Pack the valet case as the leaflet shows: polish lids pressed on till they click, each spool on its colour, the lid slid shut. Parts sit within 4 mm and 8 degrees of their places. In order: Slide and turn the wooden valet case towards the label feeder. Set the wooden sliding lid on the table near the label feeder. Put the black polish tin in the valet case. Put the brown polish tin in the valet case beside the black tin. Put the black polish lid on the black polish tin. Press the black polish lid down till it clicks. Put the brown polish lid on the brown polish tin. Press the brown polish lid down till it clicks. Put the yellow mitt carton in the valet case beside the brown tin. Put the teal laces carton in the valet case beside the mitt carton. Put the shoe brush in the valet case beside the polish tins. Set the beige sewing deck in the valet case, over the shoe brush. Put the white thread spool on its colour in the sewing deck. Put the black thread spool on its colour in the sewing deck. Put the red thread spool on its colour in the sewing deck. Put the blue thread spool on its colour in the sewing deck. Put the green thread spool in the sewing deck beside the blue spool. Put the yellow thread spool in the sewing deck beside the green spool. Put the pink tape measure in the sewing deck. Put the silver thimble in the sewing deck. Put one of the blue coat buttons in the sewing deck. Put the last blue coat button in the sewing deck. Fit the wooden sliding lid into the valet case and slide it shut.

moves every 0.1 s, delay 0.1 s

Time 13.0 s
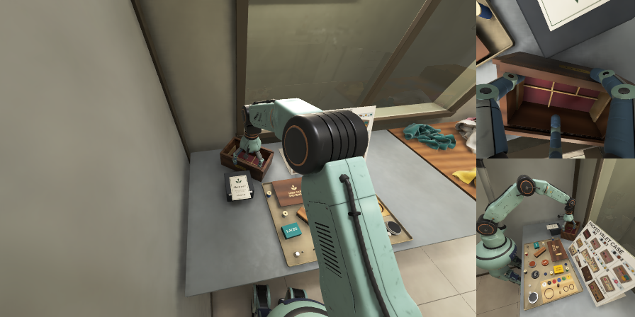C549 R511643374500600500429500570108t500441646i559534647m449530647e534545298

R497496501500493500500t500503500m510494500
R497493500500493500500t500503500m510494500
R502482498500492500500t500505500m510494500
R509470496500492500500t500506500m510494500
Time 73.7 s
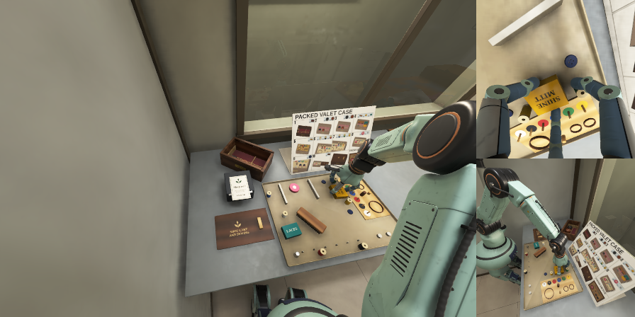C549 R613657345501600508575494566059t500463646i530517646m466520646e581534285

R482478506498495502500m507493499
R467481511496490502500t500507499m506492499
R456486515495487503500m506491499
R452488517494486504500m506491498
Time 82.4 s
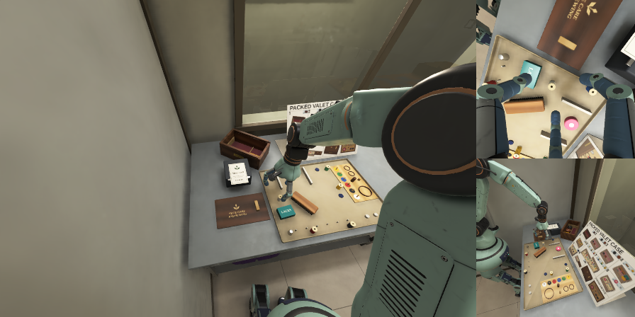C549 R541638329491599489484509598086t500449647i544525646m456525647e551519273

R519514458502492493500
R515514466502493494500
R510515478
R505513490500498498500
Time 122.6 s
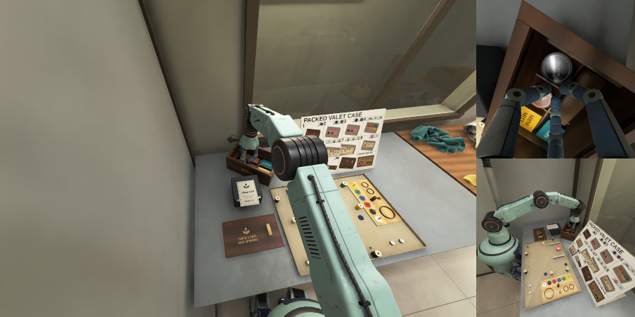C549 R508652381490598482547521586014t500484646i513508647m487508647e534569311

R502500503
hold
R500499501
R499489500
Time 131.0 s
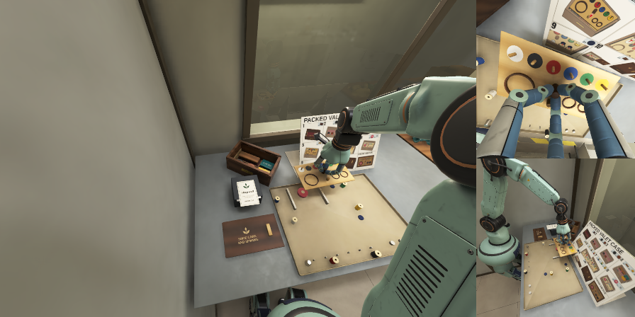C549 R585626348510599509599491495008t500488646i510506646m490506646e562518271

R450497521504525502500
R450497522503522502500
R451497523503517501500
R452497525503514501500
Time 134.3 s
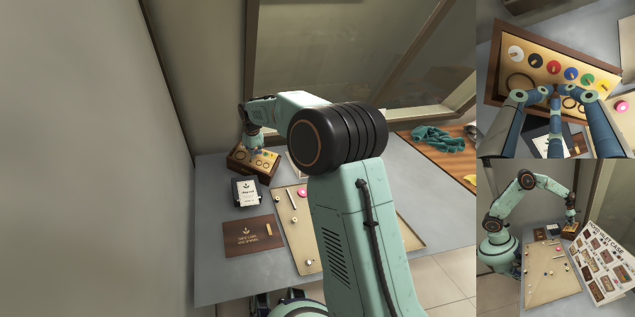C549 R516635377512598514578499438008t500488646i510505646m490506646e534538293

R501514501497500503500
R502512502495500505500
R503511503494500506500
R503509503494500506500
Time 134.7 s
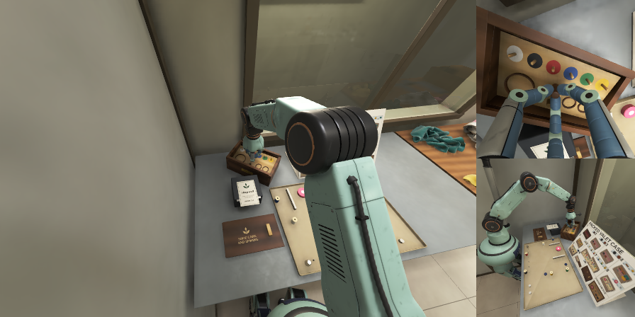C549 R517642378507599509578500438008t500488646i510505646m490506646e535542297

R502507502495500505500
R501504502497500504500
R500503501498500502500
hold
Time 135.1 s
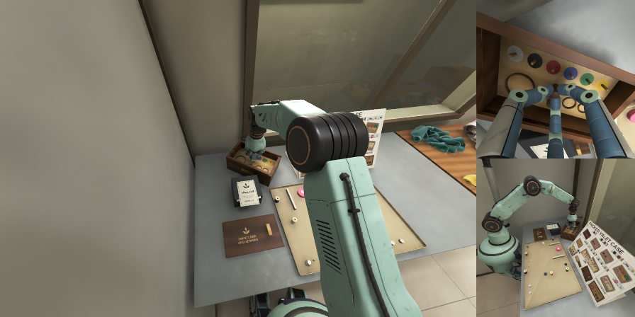C549 R518645378500600502578501438008t500488646i510505646m490506646e537547300

hold
Rt500514493i484489490m515489490
Rt500505498i494496497m506496497
Rt500499500i501500500m499500500
R500501500t500497500i502501500m498501500
Rt500495500i504502500m496502500
Rt500494500i506504500m495503500
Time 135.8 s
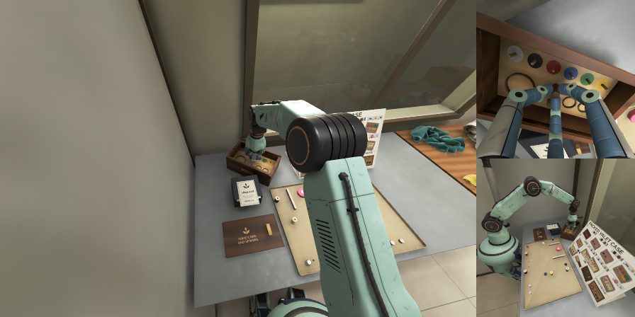C549 R518645378500600501578501438012t500486647i512506647m488507647e537547301

Rt500496500
Ri503502500
R500498500
R500487500
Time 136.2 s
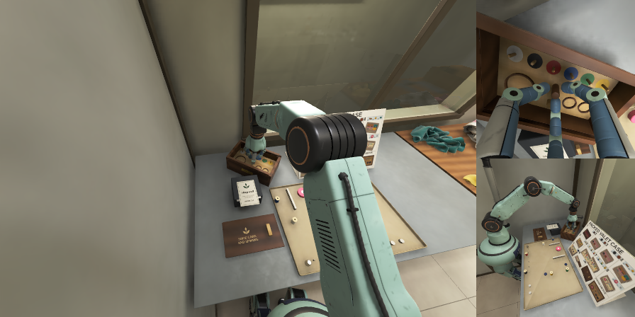C549 R518645378500600501578501438023t500481646i517510647m483509647e537547301

R501475498500499500500
R507472487499496500500
R514475473498491499500
R520484462497487499500
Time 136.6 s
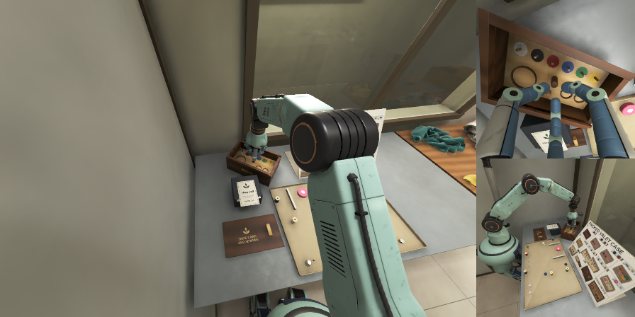C549 R519637376500600501580501440023t500481646i517510647m483510647e538542297

R523494456497485499500
R524499453496484499500
R524500453496484499500
R525500452496484499500
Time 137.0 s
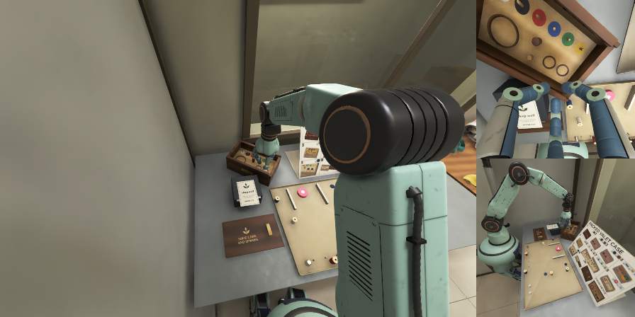C549 R528633358501600497591497459023t500481646i517510647m483510647e543528285

R525500452495484499500
R525500452495483499500
R524500453495484499500
R525500452495484500500
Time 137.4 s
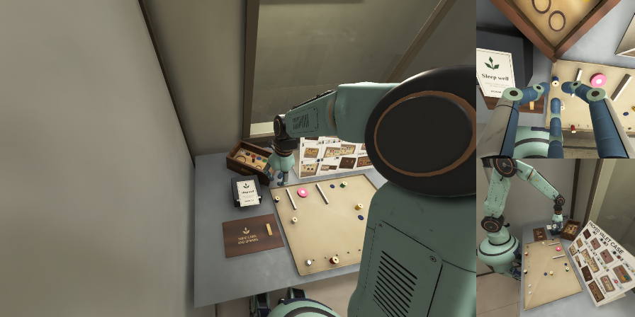C549 R540633337504600492598495482023t500481646i517510647m483510647e548519273

R525501452495484500500
R523508454495484500500
R522516458495485500500
R516525471497490500500
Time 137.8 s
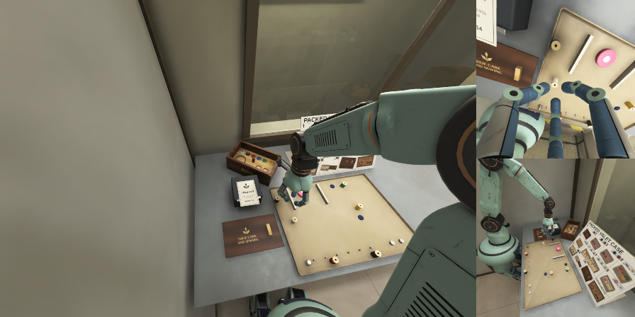C549 R550634315507599487600494508023t500481646i517510647m483510647e551512261

R509531483498494500500
R504527492
R501519497
R500509499
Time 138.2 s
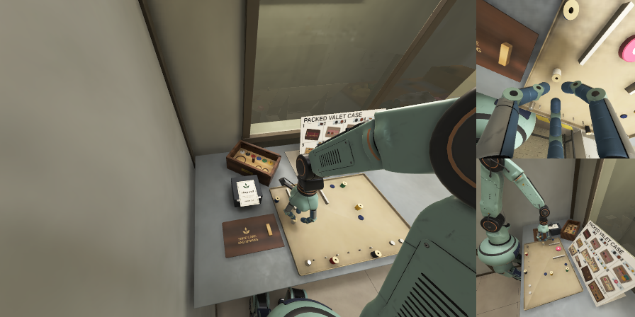C549 R555646306508599485598495518023t500481646i517510647m483510647e552514264

R500503500
hold
hold
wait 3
R499508501t500496500i503502500m497502500
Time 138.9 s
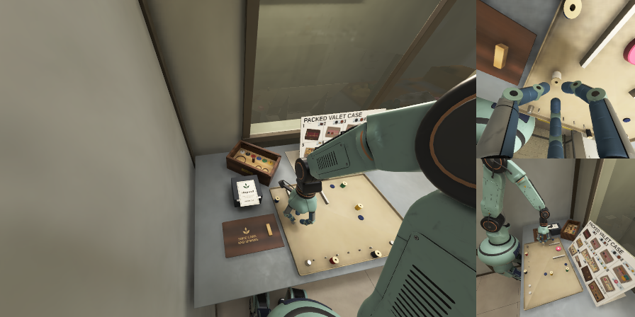C549 R555648306508599485598495518023t500481646i517510647m483510647e552515266

R498516503
R499517503
R500514501
R500508500
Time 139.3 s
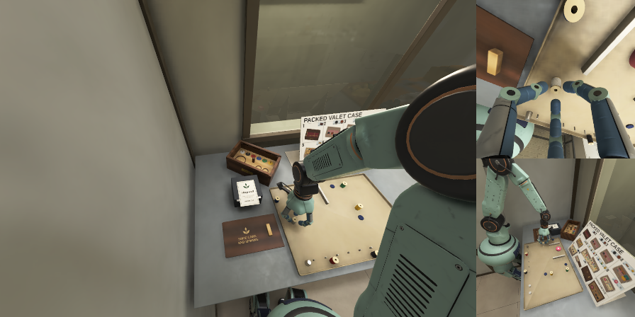C549 R555654307508598484598495518029t500477646i520511647m480511647e552518271

hold
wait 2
Rt500505500i495497500m505497500
hold
Ri495497500m505497500
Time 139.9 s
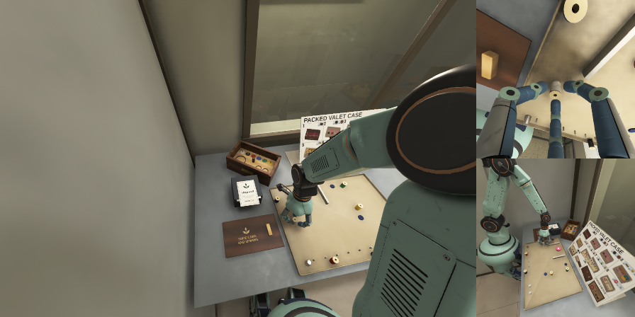C549 R555656307508599485598495518029t500478646i520511647m481511647e552519273

Rt500505500i495497499m505497499
Rt500505500i495497499m505497499
Rt500505500i495497500m505497500
Rt500502499i497498499m503498499
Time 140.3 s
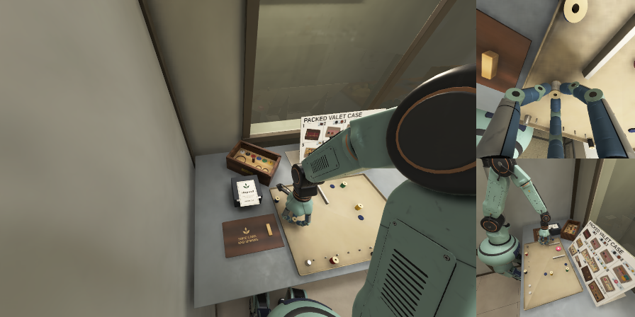C549 R555656307508599485598495518017t500483647i514508647m486508647e552519273

Rt500504497i493496496m507496496
Rt500508496i489494493m511493493
Rt500508495i489494493
R500492500t500508496m510495494
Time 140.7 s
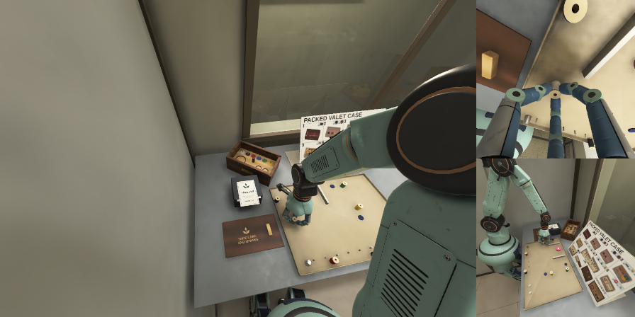C549 R555656307508599485598495518015t500484646i513507647m487507646e552519273

R500478500
R499464501500499500500
R498453502500498500500
R493452511500491502500
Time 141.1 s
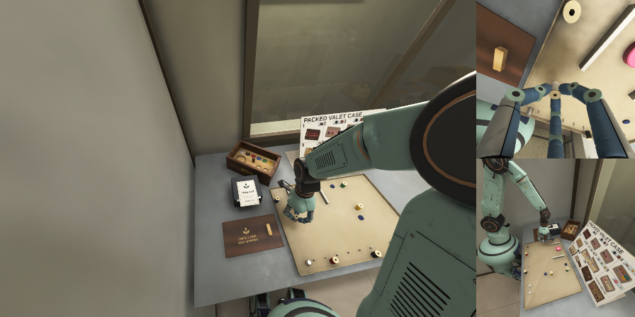C549 R555647307508599485598495519014t500484646i513507646m487507646e552515266

R486459524500480504500
R481473535501470505500
R478489540501466505500
R476498542502464505500
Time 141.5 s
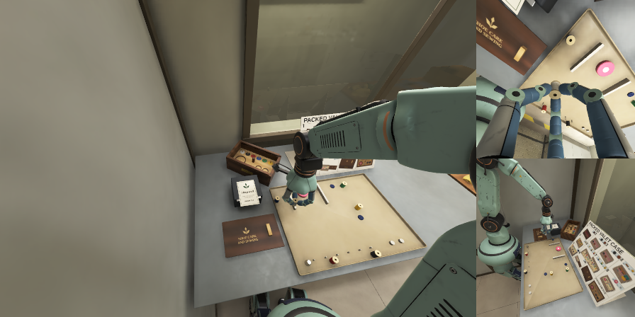C549 R549629316507599488589499545014t500484646i513507646m487507646e551511258

R476501541502464505500
R477500541503464504500
R477500542503464503500
R476501542503464503500
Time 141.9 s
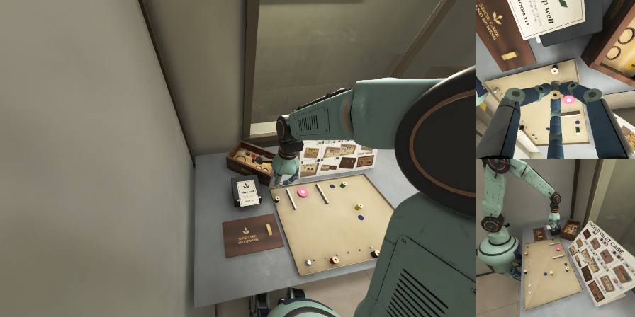C549 R539628335506600494553502585014t500484646i513507646m487507646e548516268

R476501541504463503500
R477501541504464502500
R477500540504464501500
R476500541504463500500i490494495m509494496
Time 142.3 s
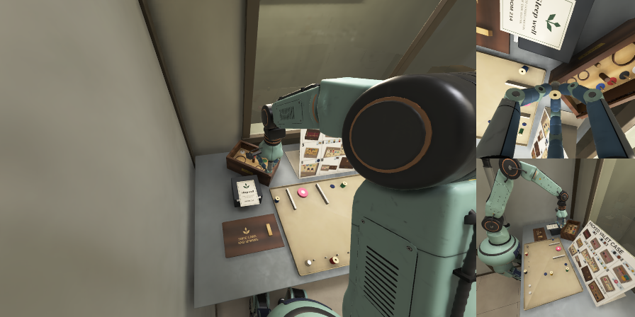C549 R528629353504600501500499600014t500484646i513507646m487507646e543523279

R476501542504464500500
R476501542504464500500
R477501542505463499500
R477500541505464498500
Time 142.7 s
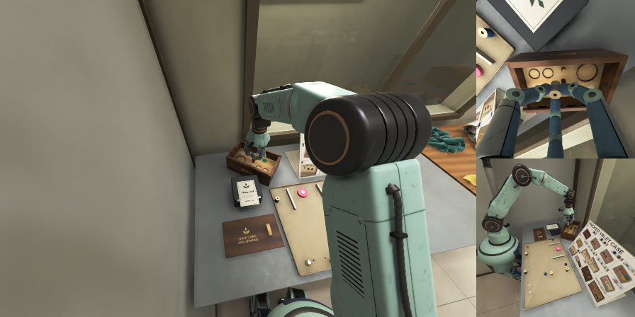C549 R517629372502600507447495584014t500484646i513507646m487507646e538534290

R476500541505464497500
R478505537505467497500
R482513532505472498500
R489517522504481498500
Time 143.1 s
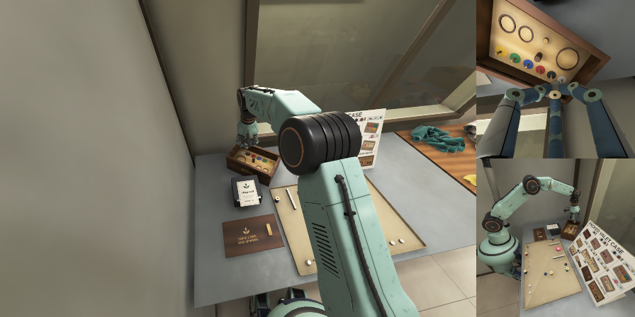C549 R507629389501599514411494545014t500484646i513507646m487507646e532548300

R495517511502491499500
R498512503
R500505500
hold
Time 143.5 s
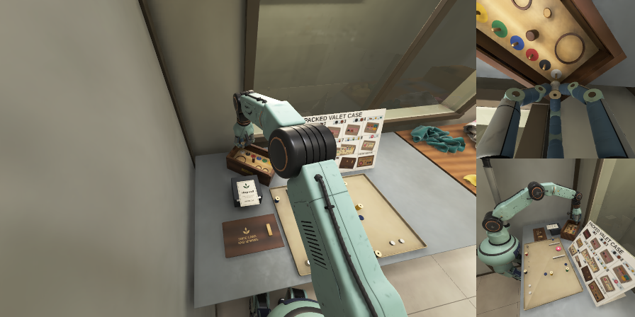C549 R504636395500599517404495528014t500484646i513507646m487507646e530556304

hold
hold
hold
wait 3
R500504500498499500500
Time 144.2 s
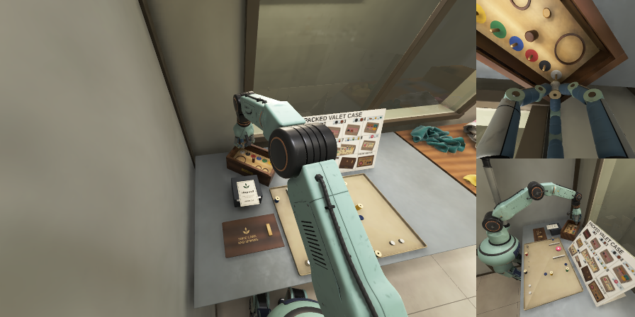C549 R504636395500599517404495529014t500484646i513507646m487507646e530555304

R500508500496499499500
R500509501497500499500
R500508500498500500500
R500508500
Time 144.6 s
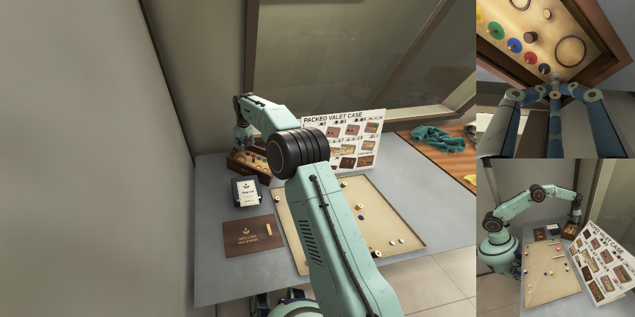C549 R504639395500599513404497528014t500484646i513507646m487507646e530559306

R500507500
hold
R500501500
hold
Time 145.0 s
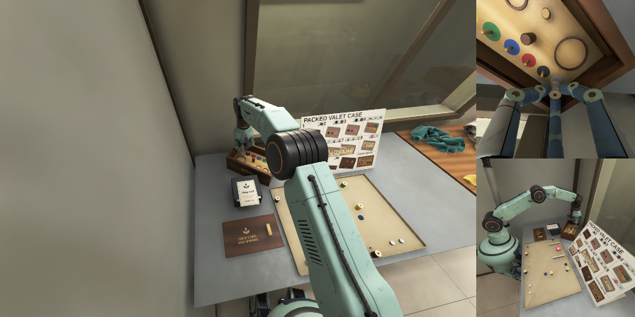C549 R504641395500599513404497528014t500484646i513507646m487507646e529561306

hold
Rt500504498i495497497m505497497
Rt500501500i499500500m501500500
Rt500498500i502501500m498501500
Rt500497500i503502500m497502500
hold
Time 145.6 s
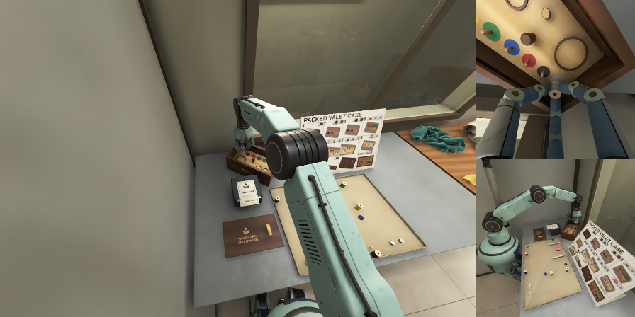C549 R504641395500599513404497528017t500482646i515508647m487507646e529561306

hold
Rm496502501
Rt500501500
R500493500m495502502
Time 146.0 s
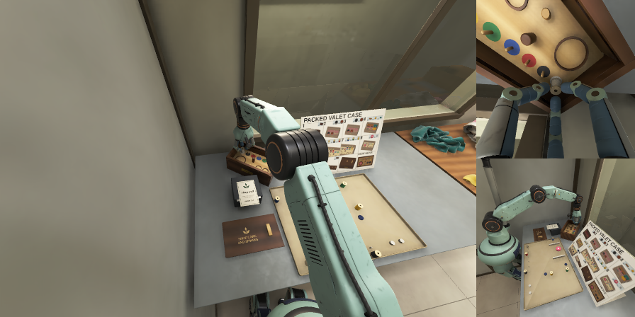C549 R504641395500599513404497528020t500480646i517509646m487507645e529561306

R500479500m495503502
R509477491500504500500t500499500i501501500
R525489475499511501500m499501500
R537497463499516502500
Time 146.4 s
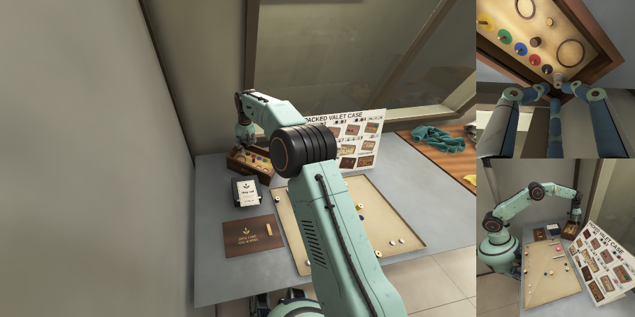C549 R507635392501599513406496533023t500481646i517509646m482510647e531556304

R540499460499518502500
R539500459499517502500
R538501460499517502500t500499500
R540501460499518501500
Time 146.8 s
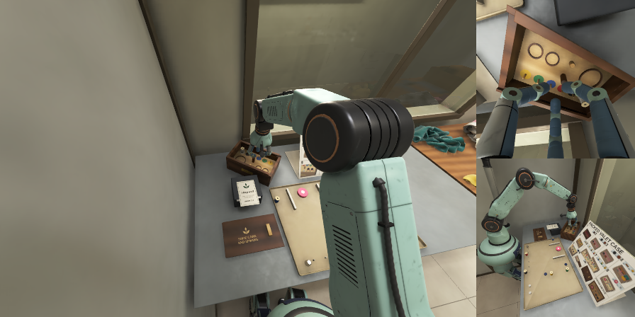C549 R524635375500599512417493556024t500480646i518510647m482510647e540536292

R539501461499517501500
R539501460499517502500
R538500461499517502500
R539500461498517501500
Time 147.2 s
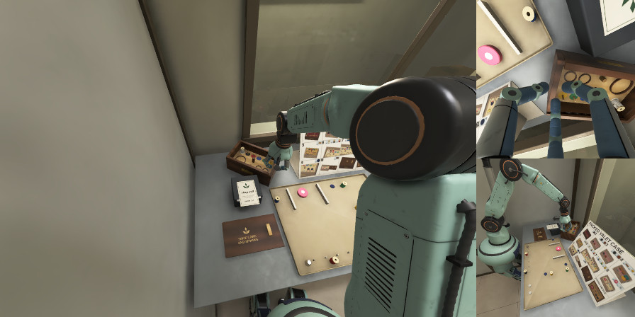C549 R542635357500599512435490576025t500479646i518510647m482510647e548524280

R539500460498517501500
R539501461499517502500
R539501461499517502500
R538500461499517501500
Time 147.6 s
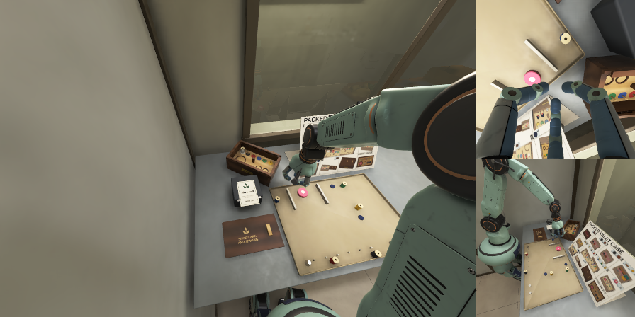C549 R559635340499599511457489590025t500479646i518510647m482510647e554516269

R539500460499517501500
R539501461499517501500
R539501461499517501500
R539501461499517502500
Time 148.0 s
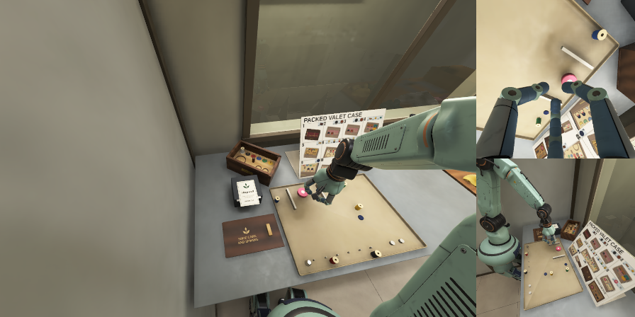C549 R577636322500599511483489598025t500479646i518510647m482510647e558512259

R538501461498517502500
R539500461498517501500
R539501461499517501500
R539501461499517501500
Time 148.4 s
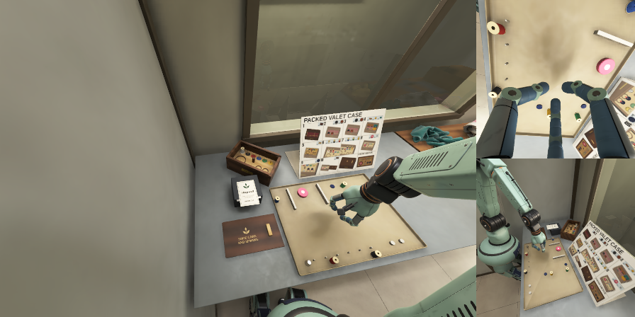C549 R594636305499599510509490599025t500479646i518510647m482510647e561509251

R540501460499517501500
R539502461499517501500
R539504462498517501500
R535511466498515501500
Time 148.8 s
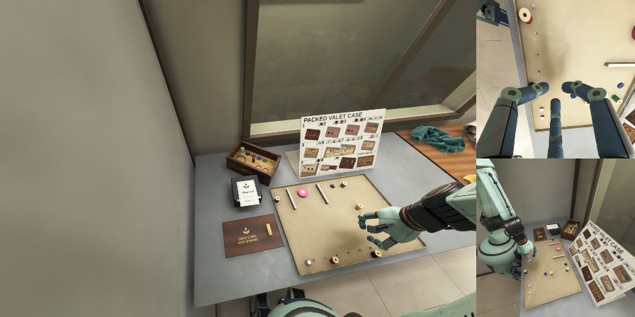C549 R611637287499599510535491593025t500479646i518510647m482510647e565509248

R525522476499510500500
R515526486499506499500
R507521495499503499500
R502514499
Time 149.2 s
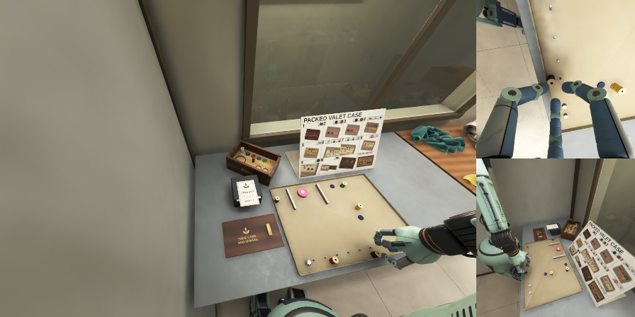C549 R620646278499600509548493587025t500479646i518510647m482510647e575512250

hold
hold
hold
R500500500
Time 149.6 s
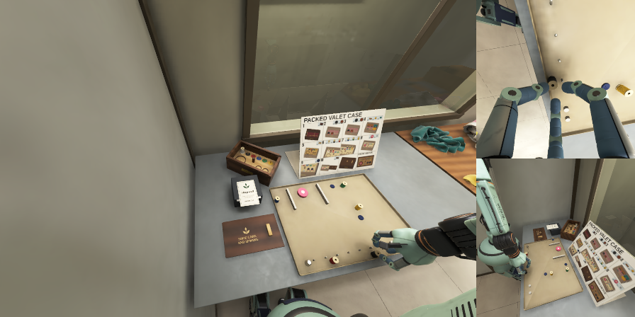C549 R621648278500600509548493587025t500479646i518510647m482510647e578513252

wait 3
R501510498t500497500i503502500m498502500
R501519497
R501519498
R501514499
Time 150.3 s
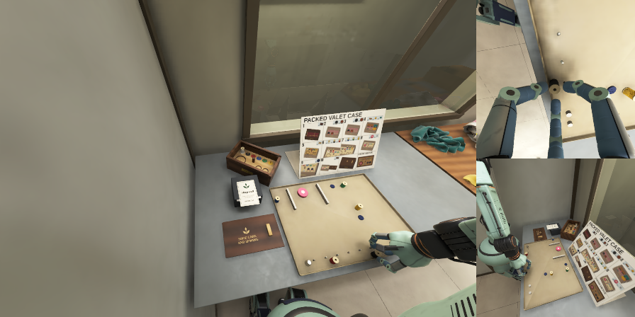C549 R621653277499600509548493587030t500477646i520511647m481512647e581515254

R500508500
R500502500
hold
hold
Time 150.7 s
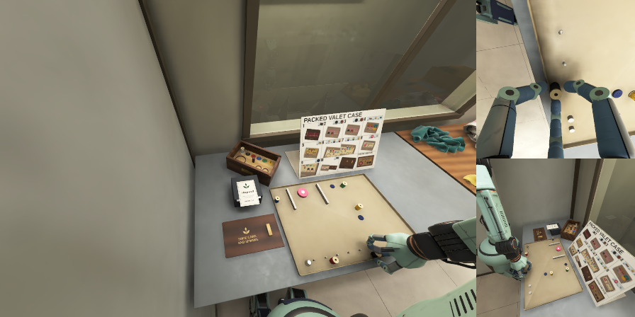C549 R621656277500600509548493587031t500476646i521512647m480512647e584517256

Rt500504500i496498500m505497500
hold
Rt500504500i496498500
Rt500504501i496497500m505497500
Rt500504500i496497500m505497500
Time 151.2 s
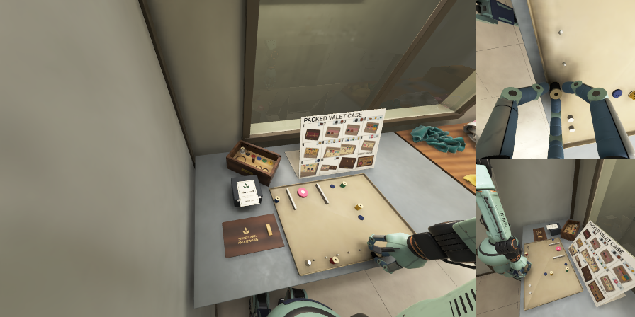C549 R621656277500600509548493587023t500480646i517510647m484510647e584517256

Rt500505500i496497500m505497500
Rt500506500i498499500m503498500
Rt500503498i495498497m504497497
Rt500506497i491495495m509494495
